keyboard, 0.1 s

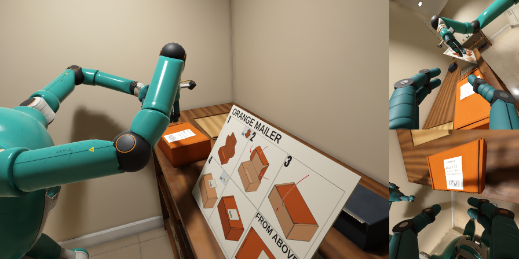R -115 269 857, -21 84 49, 30 54 -79, 50, tips 0 -34 145, 12 33 147, -12 33 146. L -189 267 1059, 50 1 -86, -59 73 -34, 50, tips 0 34 146, 12 -33 147, -12 -33 147. Base. Camera 1333, -3 37 93, 100 8 0

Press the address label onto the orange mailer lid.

esc
